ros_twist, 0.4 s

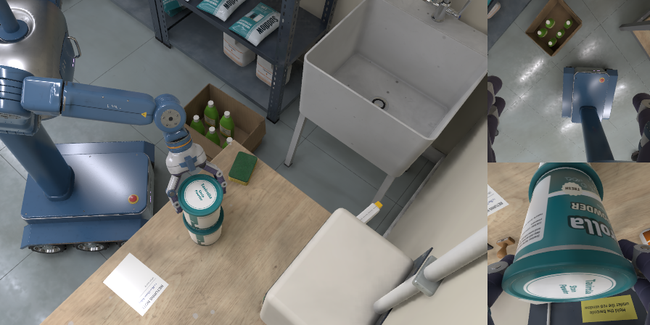R 566 -484 235, 24 -49 -84, 91 42 1, 97, tips 0 -59 146, 12 54 146, -12 56 146. L 548 225 321, 0 0 -100, 0 -100 0, 126, tips 0 75 145, 12 -74 147, -12 -74 147. Camera 613 -935 1223, 6 48 -88, 100 -7 3

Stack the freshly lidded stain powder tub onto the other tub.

right_twist: {linear: {x: 0.000, y: -0.001, z: -0.001}, angular: {x: 0.00, y: 0.00, z: 0.00}}
right_gripper: {position: 0.108}
right_thumb: {thumb_x: 0.000, thumb_y: -0.044, thumb_z: -0.004}
right_index: {index_x: 0.000, index_y: 0.050, index_z: -0.001}
right_middle: {middle_x: 0.000, middle_y: 0.045, middle_z: -0.002}
left_twist: {linear: {x: 0.000, y: 0.000, z: 0.000}, angular: {x: 0.00, y: 0.00, z: 0.00}}
left_gripper: {position: 0.126}
left_thumb: {thumb_x: 0.000, thumb_y: 0.000, thumb_z: 0.000}
left_index: {index_x: 0.000, index_y: 0.000, index_z: 0.000}
left_middle: {middle_x: 0.000, middle_y: 0.000, middle_z: 0.000}
